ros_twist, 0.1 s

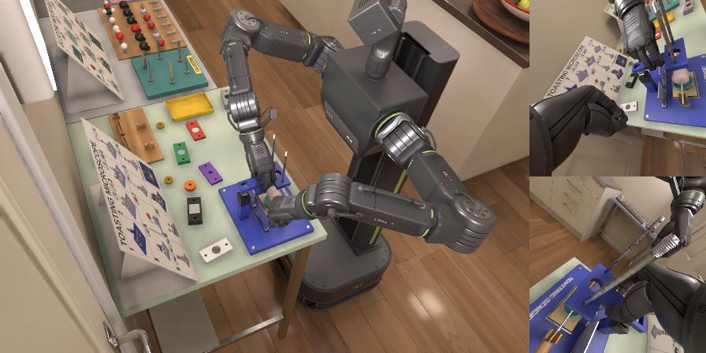R 435 112 161, -5 0 -100, 0 100 0, 25, tips 12 19 104, 21 56 105, 5 57 105, -9 36 47, -18 35 42. L 472 279 202, 0 0 -100, -67 74 0, 0, tips 12 -35 104, 20 -42 105, 5 -42 105, -8 -35 51, -18 -34 46. Base. Camera 803 759 1046, -32 -56 -76, -90 43 6

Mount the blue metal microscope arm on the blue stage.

right_twist: {linear: {x: -0.004, y: -0.002, z: -0.070}, angular: {x: 0.05, y: -0.04, z: 0.00}}
right_gripper: {position: 0.010}
right_thumb: {thumb_x: 0.000, thumb_y: 0.000, thumb_z: 0.000}
right_index: {index_x: 0.000, index_y: 0.000, index_z: 0.000}
right_middle: {middle_x: 0.000, middle_y: 0.000, middle_z: 0.000}
right_ring: {ring_x: 0.000, ring_y: 0.000, ring_z: 0.000}
right_little: {little_x: 0.000, little_y: 0.000, little_z: 0.000}
left_twist: {linear: {x: 0.000, y: 0.000, z: 0.000}, angular: {x: 0.00, y: 0.00, z: 0.00}}
left_gripper: {position: 0.000}
left_thumb: {thumb_x: 0.000, thumb_y: 0.000, thumb_z: 0.000}
left_index: {index_x: 0.000, index_y: 0.000, index_z: 0.000}
left_middle: {middle_x: 0.000, middle_y: 0.000, middle_z: 0.000}
left_ring: {ring_x: 0.000, ring_y: 0.000, ring_z: 0.000}
left_little: {little_x: 0.000, little_y: 0.000, little_z: 0.000}
cmd_vel: {linear: {x: 0.000, y: 0.000}, angular: {z: 0.00}}
